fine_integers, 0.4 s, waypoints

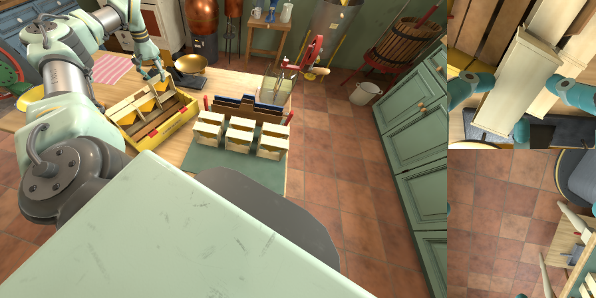R 290 -459 1138, 0 0 -100, 0 100 0, 142, tips 0 -82 147, 71 41 147, -71 41 147. L 459 641 981, 0 1 -100, -80 60 1, 55, tips 0 35 146, 32 -19 147, -30 -17 146. Base. Head 32 59. Camera 81 37 1401, 43 27 -86, 53 -85 0
29034,-45894,113776,-3,31412,46,14210,0,-8186,14666,7072,4081,14673,-7074,4083,14672,45868,64130,98112,-14091,28032,191,5548,0,3500,14631,3239,-1858,14659,-3043,-1705,14614,0,0,0,5636,10328

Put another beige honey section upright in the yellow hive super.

29035,-45886,113776,-2,31416,68,14210,0,-8180,14669,7068,4079,14675,-7068,4079,14675,45828,63961,92973,-13839,27676,1129,4078,0,3371,14556,2820,-1607,14558,-2832,-1752,14591,2,-16,-3,5623,10327
